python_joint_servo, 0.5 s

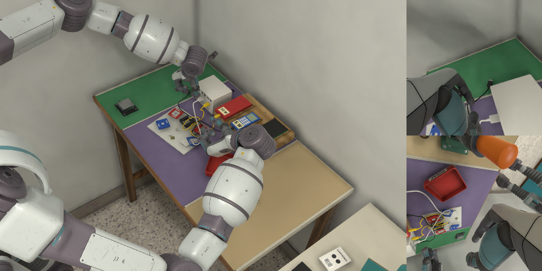R joints 46 28 -30 88 -82 89 -21, 678 -27 212, 21 97 -6, -65 10 -75, 12, tips 21 35 153, 23 81 155, 9 54 93. L joints 96 29 -115 71 -104 82 -27, 795 264 77, 14 -16 -98, 21 -96 19, 7, tips 24 -38 133, 26 -78 135, 9 -54 93. Torso joints 552. Base. Camera 87 -815 1234, 40 55 -74, 82 -58 1
right.servo_j([0.804, 0.485, -0.522, 1.532, -1.424, 1.548, -0.364])
right.gripper.move(0.012)
right.move_thumb(0.021, 0.035, 0.153)
right.move_index(0.023, 0.081, 0.155)
right.move_middle(0.009, 0.054, 0.093)
left.servo_j([1.681, 0.513, -2.011, 1.245, -1.812, 1.434, -0.479])
left.gripper.move(0.007)
left.move_thumb(0.024, -0.038, 0.133)
left.move_index(0.026, -0.078, 0.135)
left.move_middle(0.009, -0.054, 0.093)
torso.move(0.552)
base.move(0.000, 0.000, 0.000)

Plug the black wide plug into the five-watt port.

right.move_index(0.023, 0.082, 0.155)
left.servo_j([1.669, 0.412, -2.094, 1.104, -1.834, 1.611, -0.463])
left.move_index(0.026, -0.077, 0.135)
